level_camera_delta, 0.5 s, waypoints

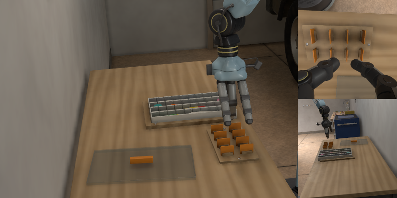R 206 594 1291, 1 100 -9, 4 -9 -99, 21, tips 0 -28 176, 30 124 157, 0 17 178, -30 124 157. Camera 723, -3 38 92, 100 7 0

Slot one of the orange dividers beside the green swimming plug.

R500500496499498500492t500508500i500501500m500500500r500501500
